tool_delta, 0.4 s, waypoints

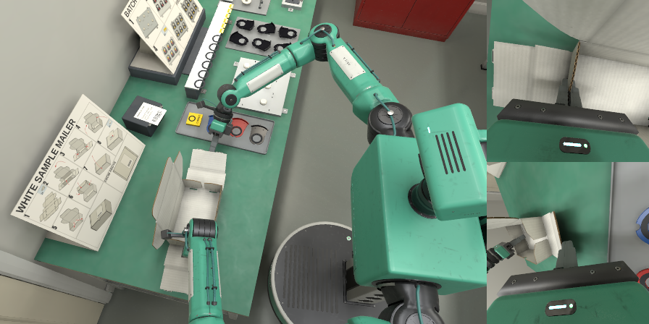R -89 1089 624, -29 76 -59, 15 64 75, 0. L -156 1126 279, -30 95 5, 16 0 99, 3. Base. Camera 1143, 2 88 47, 100 -2 0

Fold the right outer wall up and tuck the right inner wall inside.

R503436494511480499501 L497499511500499500497 B500500500
